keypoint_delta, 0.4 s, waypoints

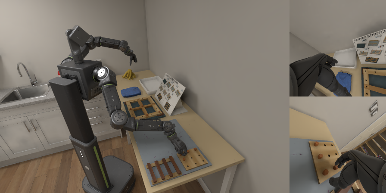R 161 798 681, 0 100 0, 77 0 -64, 35, tips 13 16 104, 20 63 105, 6 63 105, -8 34 55, -18 33 50. L -141 405 1406, 0 100 0, -51 0 -86, 81, tips 13 10 103, 18 -89 104, 3 -90 105, -11 -90 102, -24 -88 86. Base. Camera 1682, -4 48 88, 100 8 0

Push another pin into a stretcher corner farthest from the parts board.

R505498516501500500503499502t500500500i500500500r500500500l500500500 L500500501500500499500500499 B500500500
